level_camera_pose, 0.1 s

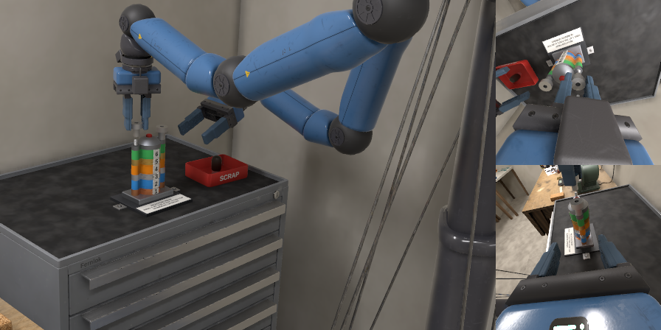R -89 566 1738, -62 42 -66, -73 0 69, 72. L -213 514 1619, 0 100 0, -95 0 -32, 26. Base. Camera 705, 2 35 94, 100 -6 0
R478641684438542434427500569072 L447629655500600500405500468026 B500500500

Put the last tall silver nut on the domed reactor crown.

L447629654500600500405500468016
